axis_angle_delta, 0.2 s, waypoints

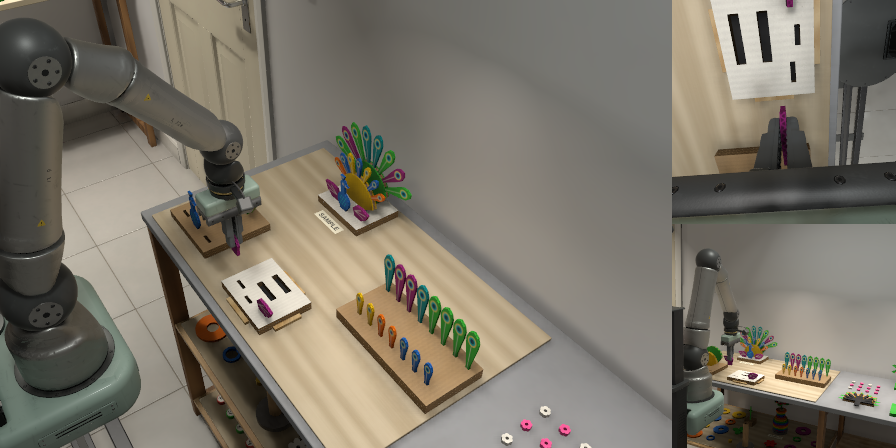R 398 42 110, 0 0 -100, -100 1 0, 5. Camera 12 -855 971, 43 62 -65, 82 -58 0

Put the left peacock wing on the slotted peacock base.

position: -1.2 -3.1 -1.6; rotation: -0.98 -0.04 0.20 0.2; gripper: 0.6
